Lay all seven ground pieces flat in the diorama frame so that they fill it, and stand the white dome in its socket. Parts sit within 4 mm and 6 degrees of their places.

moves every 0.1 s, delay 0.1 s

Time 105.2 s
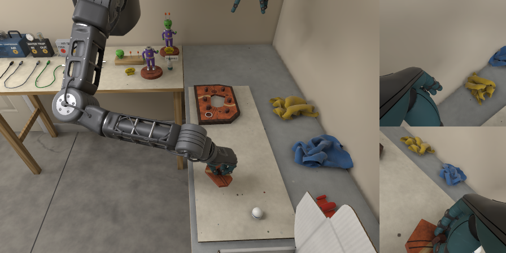C545 R522665366500600500596500527010t515533624i524557625m506556624r490542556e414615383 L553586502500600500400500505096t515512623i521394624m504394625r487393622e512562590

R505498570501511499500
R505499569501511500500e497522524
R504499570501511500500
R505499570501512499500
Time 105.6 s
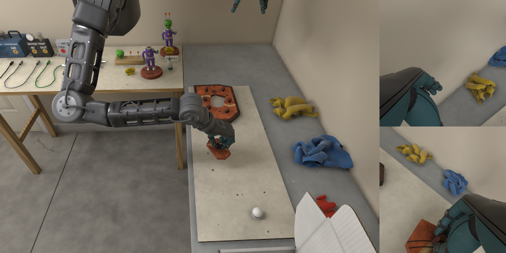C545 R524663393501600500599499512010t515533624i524557625m506556624r490542556e410621390 L553586502500600501400500505096t515512623i521394624m504394625r487393622e512562589

R505500569501512499500
R505500569501512499500
R505499569501511499500
R505499569501511499500
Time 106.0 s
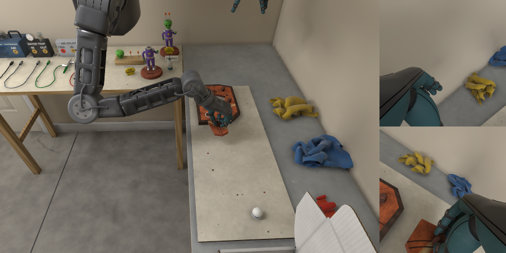C545 R526663421502600501600498495010t515533624i524557625m506556624r490542556e413632404 L553586502500600501400500505096t515512623i521394624m504394625r487393622e512562589

R504500569500511499500
R504500569500512499500t500512497i498491497m500496499r500501500
R505500569500512500500e522514544
R505502567501511500500e531508524
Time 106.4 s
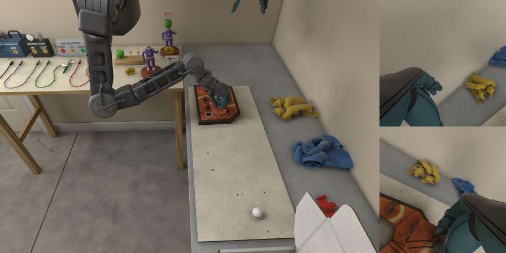C545 R527663449504600501598497479010t515533624i524557625m506556624r490542556e419641424 L553586502500600501400500505096t515512623i521394624m504394625r487393622e512562589

R505506561500510499500e534503511
R502518543500507500500e524501503
R501527525500504500500e510500503
R500526508
